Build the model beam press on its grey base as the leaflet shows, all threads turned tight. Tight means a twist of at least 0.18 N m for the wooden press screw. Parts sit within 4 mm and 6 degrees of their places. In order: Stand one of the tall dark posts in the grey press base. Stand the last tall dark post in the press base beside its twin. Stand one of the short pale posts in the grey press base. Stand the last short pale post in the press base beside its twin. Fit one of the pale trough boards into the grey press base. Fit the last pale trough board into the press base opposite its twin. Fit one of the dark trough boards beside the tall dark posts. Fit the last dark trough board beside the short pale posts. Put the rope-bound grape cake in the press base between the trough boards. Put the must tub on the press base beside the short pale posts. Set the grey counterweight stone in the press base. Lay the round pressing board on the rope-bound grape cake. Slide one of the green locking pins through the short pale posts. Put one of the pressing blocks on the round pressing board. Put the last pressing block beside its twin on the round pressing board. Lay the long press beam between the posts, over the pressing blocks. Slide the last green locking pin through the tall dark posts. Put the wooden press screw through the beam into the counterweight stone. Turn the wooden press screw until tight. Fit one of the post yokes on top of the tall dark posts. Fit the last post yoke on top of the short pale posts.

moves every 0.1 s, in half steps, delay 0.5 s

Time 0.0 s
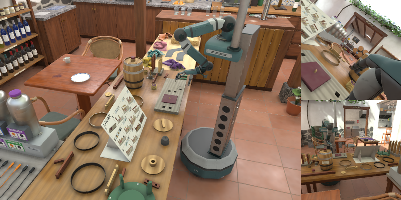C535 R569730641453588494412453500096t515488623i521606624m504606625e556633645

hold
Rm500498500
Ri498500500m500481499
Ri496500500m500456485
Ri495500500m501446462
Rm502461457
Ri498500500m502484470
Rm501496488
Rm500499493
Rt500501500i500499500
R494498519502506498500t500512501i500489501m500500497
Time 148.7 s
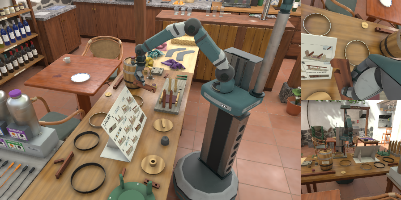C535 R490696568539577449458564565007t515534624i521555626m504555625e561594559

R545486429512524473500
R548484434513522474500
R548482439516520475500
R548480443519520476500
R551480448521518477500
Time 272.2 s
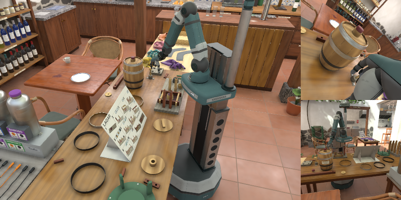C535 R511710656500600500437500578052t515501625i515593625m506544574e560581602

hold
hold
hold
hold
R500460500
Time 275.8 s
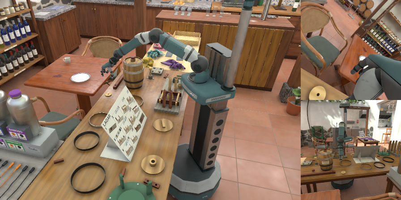C535 R414726645501600500408501540052t515501625i515593625m506544574e509628607

R501534501
hold
hold
hold
hold
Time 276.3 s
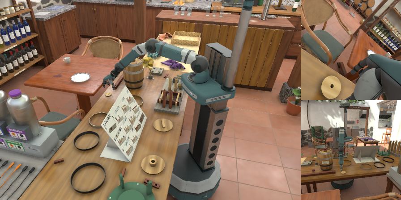C535 R414751645501600500408501540052t515501625i515593625m506544574e505645609

R493508484500498500500
R487516470500494500500
R490522476
R494524489
R499524496
R500518497
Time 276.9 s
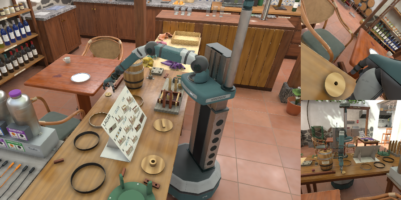C535 R414754645500600500408500540052t515501625i515593625m506544574e504646608

R501510499
R500502500
hold
hold
Rt500504500i500494500
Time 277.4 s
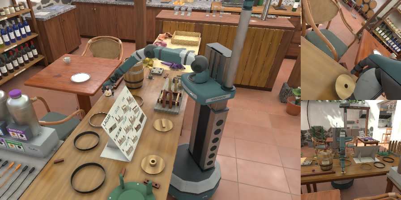C535 R412760640500600500407500538052t515501625i515593625m506544574e503652607

hold
Rt500504500i500494500
Rt500504500i500494501
Rt500504500i500494501
Rt500504500i500495500
Rt500503500
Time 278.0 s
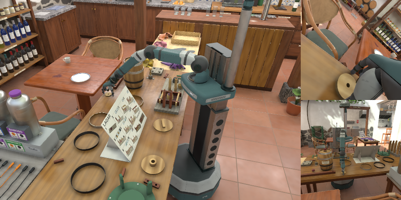C535 R412761640500600500407500538049t515503625i515590625m506544574e503652607

Rt500503500i500496500
Rt500503500i500495500
Rt500503500
Rt500504500i500495500
Rt500499500i500499500
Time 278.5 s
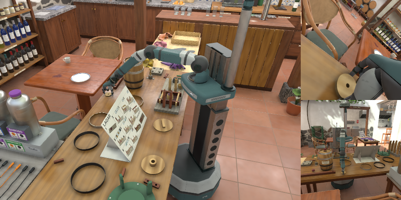C535 R412761640500600500407500538039t515509625i515583625m506544574e503652607

Rt500505499i501493499m500500499
Rt501513498i502486498m500500497
Rt501519498i502481497
Rt501517498m500500497
R500494500t501519498i502480497m500500497
R500480500m500500497
R500458500t501519497m500500497
R500440500
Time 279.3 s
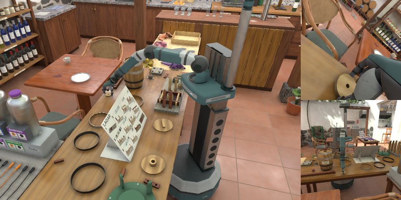C535 R412761640500600500407500538033t515513624i515579625m506544572e503652607

R500420500m500500497
R500404500
R510398501m500500497
R530404504500502500500
R558424507500504500500
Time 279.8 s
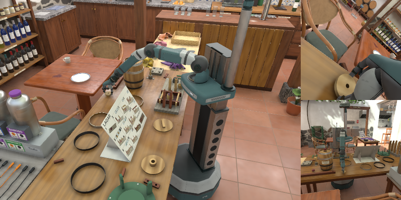C535 R412754640500600500407500538033t515513624i516578625m506544567e504645607

R583452510499508499500t502519497m500501499
R600476510499510499500
R606492510499508499500
R607500506501508499500
R607502503499508499500
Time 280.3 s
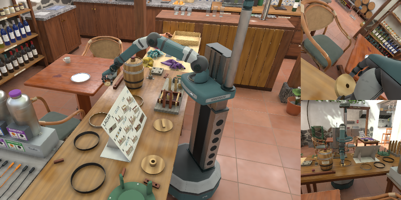C535 R416729641499600500408499539033t515513624i516578625m506544564e511622605

R607502500499510499500
R607500497499510499500
R609502493499510499500
R608502489499508499500
R605506486500508497500
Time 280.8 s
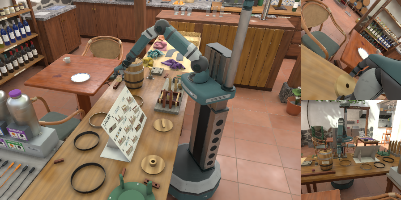C535 R444725643499600500411499546033t516513624i516578625m506545563e524604606

R602512483499508499500
R579526486500508500500
R542544494
R514544500
R501522501
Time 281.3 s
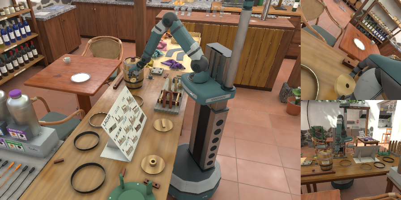C535 R473725640500600500416500554033t516513624i516578625m506545563e536594605

R500504500499500499500
hold
hold
B497500503
B490500510
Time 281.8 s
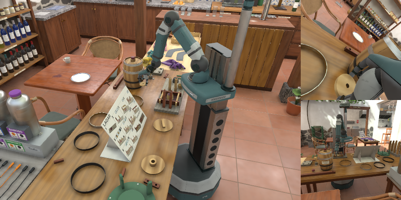C535 R487733638500600500418500558033t516513624i516578625m506545563e534597609

B480500519
R504498502 B469500526
B459499532
B451499542
R502498499 B445499550
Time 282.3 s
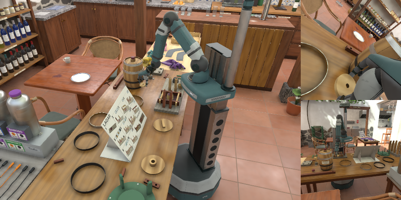C535 R487733636501600500418501557033t516513624i516578625m506545563e535597608

R500500497 B439498557
B436498563
R500500500 B434497566
B435497568
B436497566
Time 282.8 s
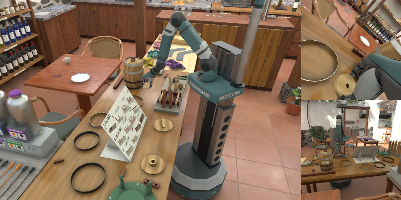C535 R498733628501600500410501544033t516513624i516578625m506545563e553596608

B439498563
B445498558
B452498553
B459499544
B469499533
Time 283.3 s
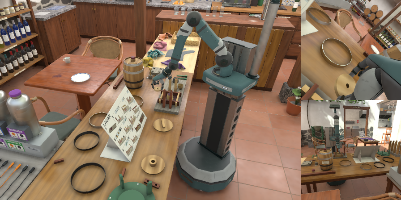C535 R521733619500600500402500519033t516513624i516578625m506545563e578597613

R498500500 B479500524
B490500513
R498502498
hold
hold
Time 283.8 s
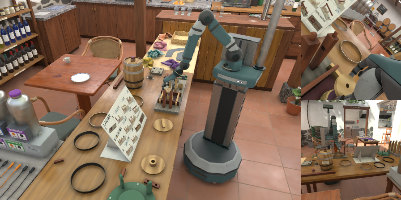C535 R539733616500600500400500500033t516513624i516578625m506545563e595597620

R500498502t503519497i501481496
hold
hold
hold
hold
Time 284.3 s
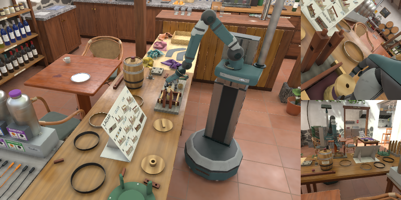C535 R542733616501600500400501497033t516513624i516578625m506545563e597597621

R500502502t500520497i502482497
R501512506502500500500
R501522510504498501500
R501524510
R501518506
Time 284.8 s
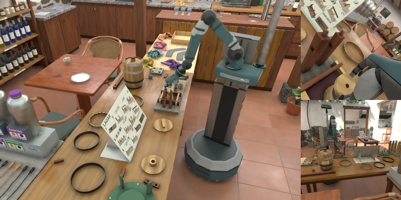C535 R542733615501600500400501497034t518513624i515578625m506545563e597596621

R500510502
hold
Rt499520497i502481497
hold
hold
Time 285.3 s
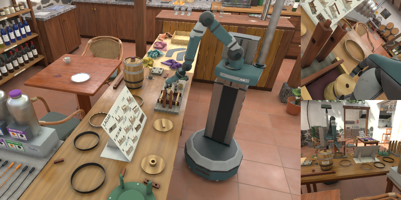C535 R542738617500600502400500496034t517513624i515578625m506545563e593600622

R500504500
R500510500
R500512498
R500510498
R500510500
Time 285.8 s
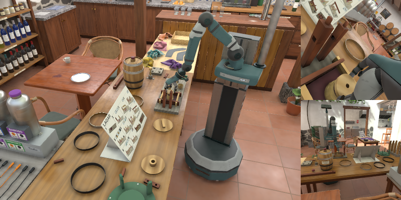C535 R542738617500600502400500496033t516513624i515578625m506545563e593600622

R502512502
R502508500
R500502500
hold
hold
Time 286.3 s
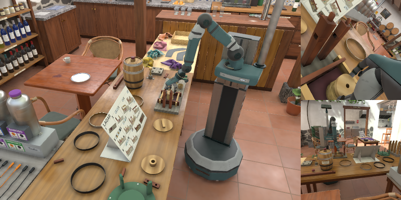C535 R542741617500600502400500496033t515513624i515578625m506545563e591603622

Rt501518498i501482497
Rt501509499i501491499
Rt500499500i501500500
Rt500498500i500502500
Rt500496500i500504500
Rt500492500i500510500m500499503
Rt500493500m500499507
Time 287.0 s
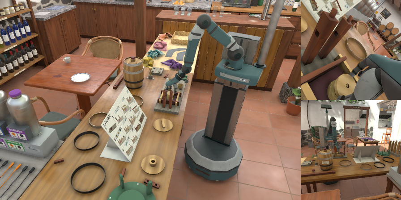C535 R542742617500600502400500496034t515513624i515578625m506545563e590603622

Rt500496500i500505500m500498507
Rt500499500m500500506
R500494500t500501500m500500505
R500482500m500501503
R500470500
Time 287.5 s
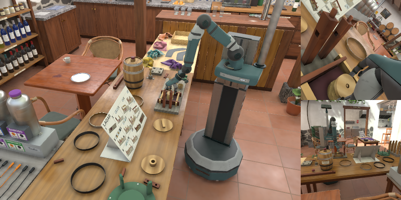C535 R542742617500600502400500496044t515506624i516587626m506544565e590604622

R500464500m500500501
R500470500
hold
hold
R496498499i500499500
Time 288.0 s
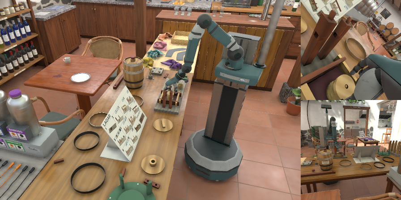C535 R542740617500600502400500496047t515504624i516589625m506543574e593601622

R482482498504494501500t500512500i500488500
R465464497511484505500
R451448496515478506500t500510500i500489500
R443440496517476508500t500507500
R439438494519474508500t500502500i500496500
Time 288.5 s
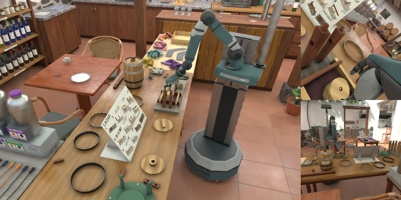C535 R542735617500600502400500496047t515505624i516589625m506543574e596598622

R439438494519474508500t500502500
R449446495517478506500i500497500
R461460495513484504500t500507499i500491499m500500498
R477478497506492503500t500503499i500496499m500501500
Rt499500500i500502500m500500501
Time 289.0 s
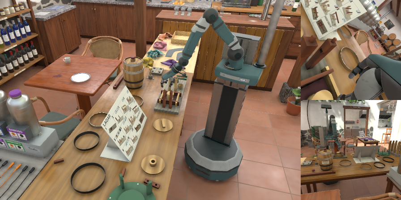C535 R530723617493599513402496479026t515518625i516575626m506543574e602592621

Rt500498500m500500501
hold
Rt500499500
Ri499501500
hold
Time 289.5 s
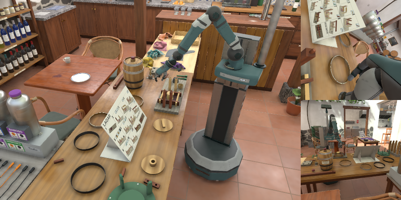C535 R519712616487596523407496464019t515522624i516569625m506544573e604591620

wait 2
B499500500
B495500502
B489500505
B483500508
B477500511
R502500502 B472500513
B467499516
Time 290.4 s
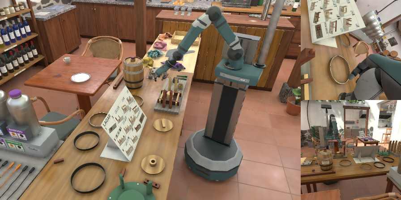C535 R519712616487596523407496464023t515520624i515573625m506543574e605591621

B462499518
B456499519
B452499520
R500498500 B448499522
R500500498 B444499524
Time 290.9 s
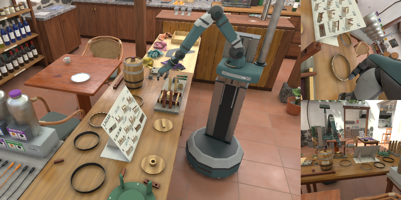C535 R526712622486596523408496461023t515520624i515573625m506543574e612591630

B441499526
B437498528
B434498529
B432498529
B430498530
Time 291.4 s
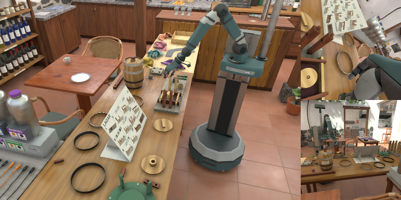C535 R540712633484596522412496453023t515520624i515573625m506543574e626591649

B428498531
B427498531
B427498532
B427498532
B427497532
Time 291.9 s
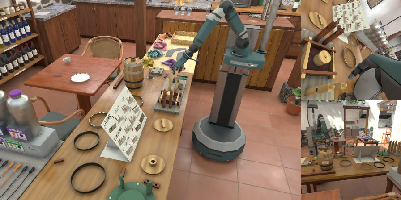C535 R559712651482596520417496444023t515520624i515573625m506543574e642591677

B427497532
B428498530
B431498528
B433498529
B435498528
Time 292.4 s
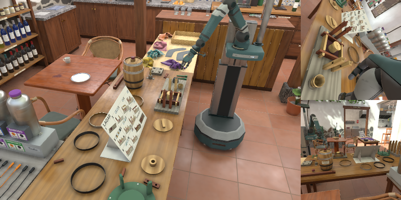C535 R577712673480596517425496434023t515520624i515573625m506543574e656591709

B438498526
B441498525
B445498523
B449499521
B453499519
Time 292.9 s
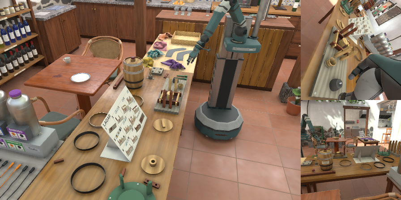C535 R591712696478596515433496426023t515520624i515573625m506543574e666591741

B458499518
R500500500 B463499516
B468499513
B473499511
B479499508
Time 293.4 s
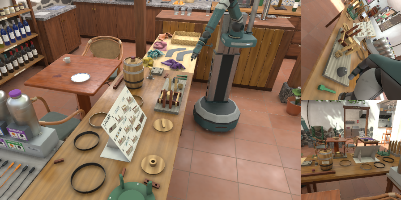C535 R601712716476596513440496420023t515520624i515573625m506543574e671591767

B485500505
B490500504
hold
hold
hold
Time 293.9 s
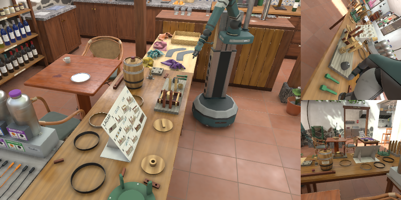C535 R606712728476596511445496417023t515520624i515573625m506543574e673591781

hold
hold
hold
hold
R486528484503492506500
